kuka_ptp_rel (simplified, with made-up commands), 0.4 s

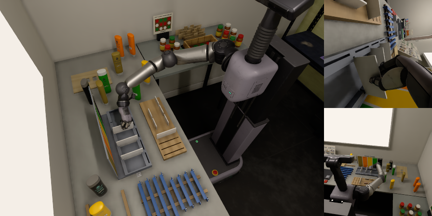R joints 72 34 101 54 -62 -57 -106, 639 -117 50, 44 8 -89, -18 98 0, 0, tips 13 34 104, 19 45 105, 5 43 105, -9 36 47. Torso joints 805. Base. Camera 677 472 955, -24 -55 -80, -92 39 1

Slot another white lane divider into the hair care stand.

PTP_REL {A1 -0.23, A2 -1.13, A3 0.13, A4 -2.49, A5 1.07, A6 -1.15, A7 0.27}
